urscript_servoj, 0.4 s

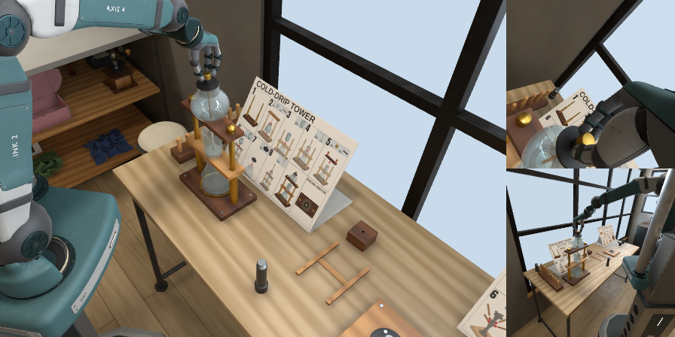R joints -68 12 102 28 0, 260 526 427, 1 1 -100, 38 93 1, 15, tips 16 30 125, 21 59 126, 4 61 125. Torso joints 677. Base. Camera 529 -365 993, -12 71 -70, 99 17 0
servoj([-1.1807, 0.2083, 1.7867, 0.4856, -0.0016])
rq_move(216)
set_thumb([0.016, 0.030, 0.125])
set_index([0.021, 0.059, 0.126])
set_middle([0.004, 0.061, 0.125])
set_torso([0.677])
set_base([0.000, 0.000, 0.0000])

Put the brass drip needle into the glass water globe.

servoj([-1.1815, 0.2079, 1.7833, 0.4893, -0.0010])
rq_move(160)
set_thumb([0.015, 0.017, 0.125])
set_index([0.021, 0.074, 0.126])
set_middle([0.004, 0.074, 0.125])
set_base([0.000, 0.000, -0.0005])
